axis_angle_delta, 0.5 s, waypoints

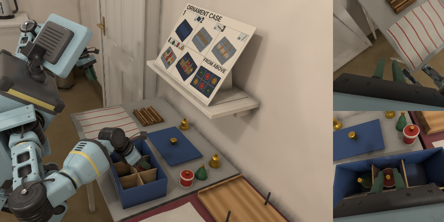R 479 -444 851, 61 -1 -79, 1 -100 2, 26. L 450 224 931, 26 -33 -91, -75 -66 3, 22. Base. Camera 147 -1172 1587, 42 74 -52, 89 -46 7

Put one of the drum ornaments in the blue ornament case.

right position: 0.1 0.0 1.5; rotation: 0.95 -0.19 0.25 0.4; gripper: 2.6
left position: 0.0 0.0 0.0
base: 0.0 0.0 0.0
